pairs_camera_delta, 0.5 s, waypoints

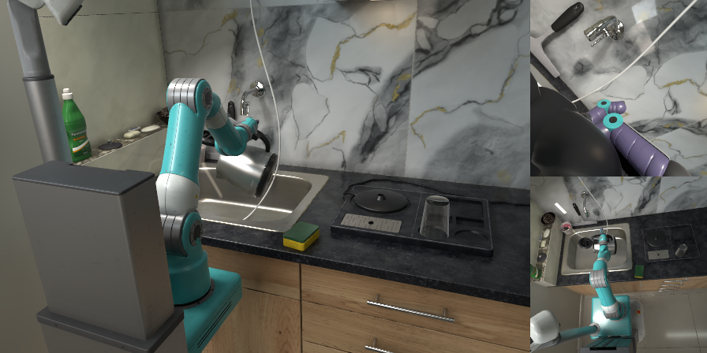R -25 -179 1411, 32 -37 87, 43 -76 -48, 0, tips 0 1 109, 10 -29 44, -10 -28 44. Camera 594, -5 -93 -36

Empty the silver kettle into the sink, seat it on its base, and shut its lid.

position x=-24 y=-5 z=+8 rotation rx=-11.3 ry=+11.9 rz=-28.9 thumb thumb_x=+0 thumb_y=-2 thumb_z=+0 index index_x=+0 index_y=+25 index_z=-21 middle middle_x=+0 middle_y=+28 middle_z=-23
